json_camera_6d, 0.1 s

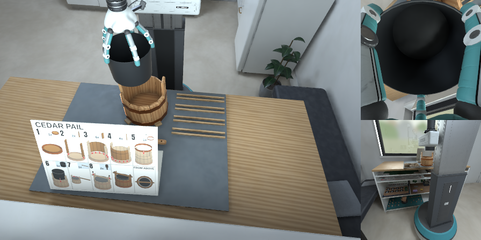R -194 -263 783, -2 56 83, -10 83 -56, 158, tips 0 -90 146, 87 -28 146, 53 73 146, -52 73 146, -85 -27 146. Base. Camera 1704, 2 -56 -83
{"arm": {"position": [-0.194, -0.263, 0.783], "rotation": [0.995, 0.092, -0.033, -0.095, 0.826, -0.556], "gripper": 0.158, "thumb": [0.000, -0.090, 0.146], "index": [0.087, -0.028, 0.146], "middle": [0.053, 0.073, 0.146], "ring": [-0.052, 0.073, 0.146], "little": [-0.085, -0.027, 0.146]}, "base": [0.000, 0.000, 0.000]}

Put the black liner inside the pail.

{"arm": {"position": [-0.169, -0.255, 0.785], "rotation": [0.995, 0.087, -0.040, -0.094, 0.826, -0.556], "gripper": 0.149, "thumb": [0.001, -0.073, 0.150], "index": [0.059, -0.019, 0.152], "middle": [0.039, 0.051, 0.152], "ring": [-0.036, 0.054, 0.152], "little": [-0.060, -0.021, 0.152]}, "base": [0.000, 0.000, 0.000]}
